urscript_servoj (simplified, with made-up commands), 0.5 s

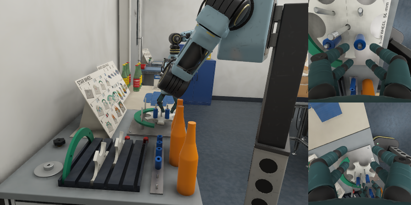R joints 88 63 -103 102 -95 78 32, 462 -308 212, -2 -3 -100, -99 -14 3, 46, tips 18 -31 131, 19 31 131, -19 31 130, -19 -31 130. L joints 30 2 -64 87 27 -97 92, 369 -53 86, 3 -1 -100, -89 -46 -2, 37, tips 19 27 131, 19 -27 131, -19 -21 130, -19 21 130. Torso joints 856. Base. Camera -78 879 426, 47 -83 -29, -86 -50 4
right: servoj([1.5417, 1.0935, -1.7991, 1.7819, -1.6532, 1.3619, 0.5640])
right: rq_move(150)
right: set_thumb([0.018, -0.031, 0.131])
right: set_index([0.019, 0.031, 0.131])
right: set_middle([-0.019, 0.031, 0.130])
right: set_ring([-0.019, -0.031, 0.130])
left: servoj([0.5236, 0.0400, -1.1161, 1.5198, 0.4675, -1.6885, 1.5989])
left: rq_move(169)
left: set_thumb([0.019, 0.027, 0.131])
left: set_index([0.019, -0.027, 0.131])
left: set_middle([-0.019, -0.021, 0.130])
left: set_ring([-0.019, 0.021, 0.130])
set_torso([0.856])
set_base([0.000, 0.000, 0.0000])

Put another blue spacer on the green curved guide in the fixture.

right: rq_move(149)
right: set_thumb([0.018, -0.031, 0.130])
right: set_ring([-0.019, -0.031, 0.131])
left: servoj([0.4438, 0.3938, -1.0154, 1.9302, 0.5724, -1.7507, 1.5451])
left: rq_move(174)
left: set_thumb([0.019, 0.026, 0.131])
left: set_index([0.019, -0.026, 0.131])
left: set_middle([-0.019, -0.025, 0.131])
left: set_ring([-0.019, 0.026, 0.131])
set_base([0.000, 0.000, 0.0002])
